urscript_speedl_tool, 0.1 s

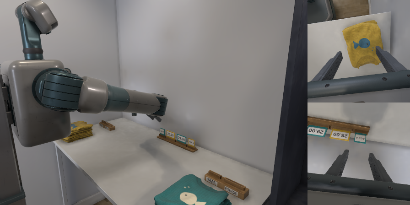R 8 421 1326, 53 71 47, -67 1 75, 61. L -618 351 1394, 0 100 -1, -67 0 74, 100. Base. Camera 582, 0 22 98, 100 2 0

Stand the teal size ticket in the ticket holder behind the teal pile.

speedl(in_tool([0.050, -0.001, 0.051, 0.00, 0.00, 0.00]), a=5) # right
rq_move(134) # right
speedl(in_tool([0.000, 0.000, 0.000, 0.00, 0.00, 0.00]), a=5) # left
rq_move(55) # left
set_base([0.000, 0.000, 0.00])
